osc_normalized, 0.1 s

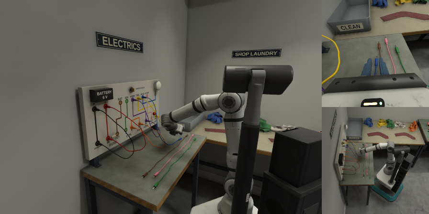R 512 80 61, 48 -62 -62, -80 -61 -1, 20. Base. Camera -420 597 492, 90 -37 -23, -38 -93 0

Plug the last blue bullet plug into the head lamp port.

[0.001, 0.007, -0.005, 0.006, -0.002, -0.018, 0.63, 0.000, 0.000, 0.000]
